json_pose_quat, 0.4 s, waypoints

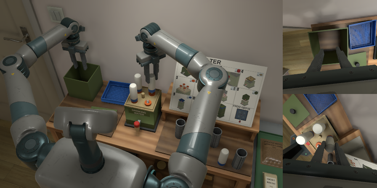R 656 35 267, -1 -1 -100, 79 -62 0, 35. L 696 467 198, 0 0 -100, 6 -100 0, 46. Base. Camera -257 -295 1175, 64 27 -72, 35 -94 -4
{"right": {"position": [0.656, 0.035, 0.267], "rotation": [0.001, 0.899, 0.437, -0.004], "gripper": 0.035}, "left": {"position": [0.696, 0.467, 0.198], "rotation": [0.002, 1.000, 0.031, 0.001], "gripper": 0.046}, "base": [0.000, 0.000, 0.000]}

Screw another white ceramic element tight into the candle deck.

{"right": {"position": [0.656, 0.035, 0.255], "rotation": [0.001, 0.899, 0.438, -0.005], "gripper": 0.000}, "left": {"position": [0.697, 0.467, 0.198]}}
